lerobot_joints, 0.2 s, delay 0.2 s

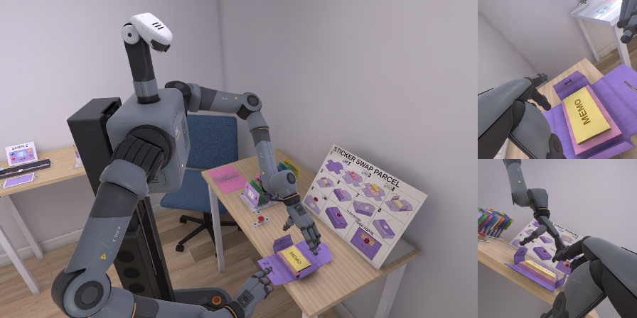R joints -29 53 -33 96 6 42 27, 353 -243 42, 47 56 -68, 60 37 71, 70, tips 17 -13 122, 29 103 124, 6 44 75, -13 40 66. L joints 71 34 -111 91 16 -15 73, 503 -77 60, 0 -9 -100, -51 86 -8, 96, tips 16 29 114, 34 -144 95, 6 -99 124, -17 -99 121. Torso joints 766. Base. Camera 300 -827 852, 0 86 -50, 100 -3 -5
{"right_j1.pos": -28.5, "right_j2.pos": 53.3, "right_j3.pos": -32.6, "right_j4.pos": 96.0, "right_j5.pos": 6.3, "right_j6.pos": 42.3, "right_j7.pos": 27.3, "right_grip.pos": 73, "right_thumb_x.pos": 16.9, "right_thumb_y.pos": -12.8, "right_thumb_z.pos": 121.7, "right_index_x.pos": 28.8, "right_index_y.pos": 103.4, "right_index_z.pos": 124.4, "right_middle_x.pos": 5.6, "right_middle_y.pos": 43.9, "right_middle_z.pos": 74.9, "right_ring_x.pos": -13.1, "right_ring_y.pos": 40.0, "right_ring_z.pos": 66.3, "left_j1.pos": 70.8, "left_j2.pos": 34.5, "left_j3.pos": -110.8, "left_j4.pos": 91.4, "left_j5.pos": 16.1, "left_j6.pos": -14.6, "left_j7.pos": 72.8, "left_grip.pos": 100, "left_thumb_x.pos": 16.5, "left_thumb_y.pos": 28.9, "left_thumb_z.pos": 114.3, "left_index_x.pos": 33.5, "left_index_y.pos": -144.2, "left_index_z.pos": 95.1, "left_middle_x.pos": 5.6, "left_middle_y.pos": -99.4, "left_middle_z.pos": 124.4, "left_ring_x.pos": -17.3, "left_ring_y.pos": -99.0, "left_ring_z.pos": 121.2, "t1.pos": 765.9, "forward.pos": 0.0, "left.pos": 0.0, "turn_left.pos": 0.0}

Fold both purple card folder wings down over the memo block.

{"right_j1.pos": -25.3, "right_j2.pos": 49.9, "right_j3.pos": -35.0, "right_j4.pos": 89.4, "right_j5.pos": 6.3, "right_j6.pos": 47.0, "right_j7.pos": 25.6, "right_grip.pos": 44, "right_thumb_x.pos": 17.0, "right_thumb_y.pos": 9.4, "right_thumb_z.pos": 114.4, "right_index_x.pos": 27.2, "right_index_y.pos": 89.8, "right_index_z.pos": 125.0, "right_middle_x.pos": 5.6, "right_middle_y.pos": 43.8, "right_middle_z.pos": 75.5, "right_ring_x.pos": -13.2, "right_ring_y.pos": 40.0, "right_ring_z.pos": 66.3, "left_j1.pos": 64.7, "left_j2.pos": 29.1, "left_j3.pos": -107.8, "left_j4.pos": 82.4, "left_j5.pos": 13.6, "left_j6.pos": -12.4, "left_j7.pos": 71.0, "left_grip.pos": 100, "left_thumb_x.pos": 16.3, "left_thumb_y.pos": 31.4, "left_thumb_z.pos": 112.5, "left_index_x.pos": 33.2, "left_index_y.pos": -145.2, "left_index_z.pos": 93.5, "left_middle_x.pos": 5.6, "left_middle_y.pos": -99.0, "left_middle_z.pos": 123.8, "left_ring_x.pos": -16.9, "left_ring_y.pos": -98.7, "left_ring_z.pos": 121.2, "t1.pos": 766.0, "forward.pos": 0.0, "left.pos": 0.0, "turn_left.pos": 0.0}
